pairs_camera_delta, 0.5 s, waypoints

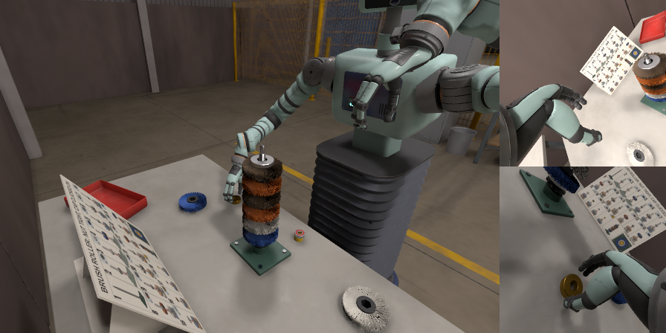R -55 108 996, 0 89 46, -53 39 -75, 51, tips 13 8 105, 20 71 105, 6 71 106. L 211 -81 452, 0 89 46, 88 -22 42, 52, tips 13 -7 105, 20 -72 105, 5 -72 105. Base. Camera 585, 0 -89 -46

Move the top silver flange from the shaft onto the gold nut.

R: position x=+6 y=-120 z=-130 rotation rx=+0.0 ry=+0.0 rz=-0.1 grip=+18 thumb thumb_x=+0 thumb_y=-9 thumb_z=+0 index index_x=+0 index_y=+9 index_z=+0 middle middle_x=+0 middle_y=+9 middle_z=+0 | L: position x=+0 y=+0 z=+0 grip=+1 thumb thumb_x=+0 thumb_y=+0 thumb_z=+0 index index_x=+0 index_y=+0 index_z=+0 middle middle_x=+0 middle_y=+0 middle_z=+0 | base forward=+0 left=+0 turn_left=+0.0
